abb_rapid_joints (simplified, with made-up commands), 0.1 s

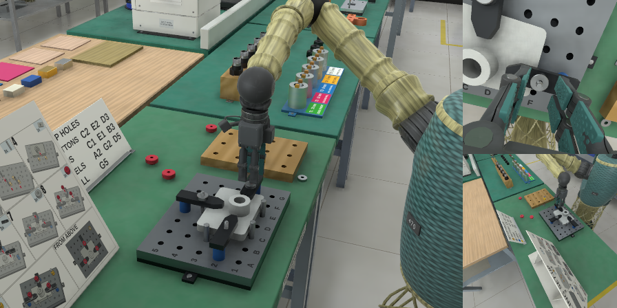R joints 140 56 52 131 -67 -78 -88, 530 -230 127, 0 0 -100, -48 -88 0, 36. Torso joints 584. Base. Camera 788 909 815, -16 -86 -48, -99 16 3
MoveAbsJ [139.8,56.1,51.7,131.2,-66.8,-78.1,-87.9], v10, fine, tool0;
g_MoveTo 36.5;
Set_torso [584.2];
Set_base [0.0,0.0,0.0];

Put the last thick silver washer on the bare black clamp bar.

MoveAbsJ [141.4,55.9,52.9,130.1,-64.4,-80.1,-88.7], v200, fine, tool0;
